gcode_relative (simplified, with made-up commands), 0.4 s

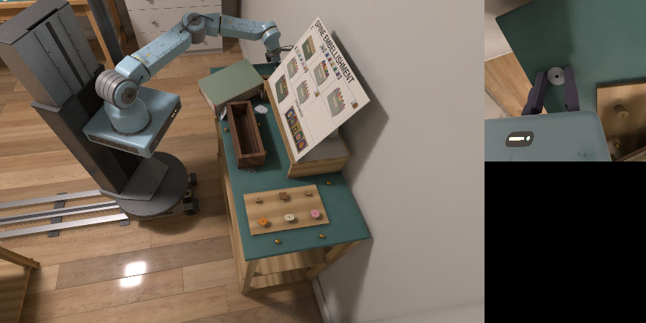R 566 536 814, 32 13 -94, 40 -92 0, 28. Base. Camera 708 -609 1670, -14 54 -83, 95 30 4

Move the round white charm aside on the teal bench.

G91 G1 X0.0 Y0.0 Z0.0 A0.1 B0.1 C0.0 S43.3
